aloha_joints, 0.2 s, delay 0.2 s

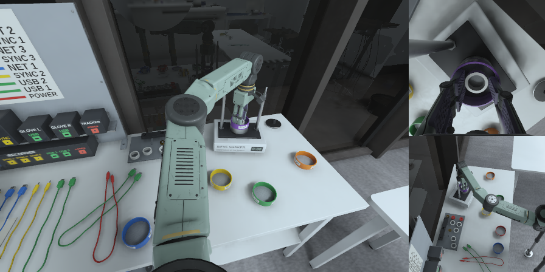R joints 2 101 95 50 79 93 90, 828 -307 884, 0 0 -100, 61 -79 0, 42. Torso joints 618. Base. Head -12 42. Camera 238 -17 1355, 73 -15 -67, -21 -98 0
[0.028, 1.760, 1.651, 0.881, 1.376, 1.628, 1.577, 0.35, 0.618, 0.000, 0.000, 0.000, -0.210, 0.732]

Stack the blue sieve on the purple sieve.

[0.032, 1.778, 1.642, 0.871, 1.368, 1.647, 1.581, 0.35, 0.618, 0.000, 0.000, 0.000, -0.209, 0.732]
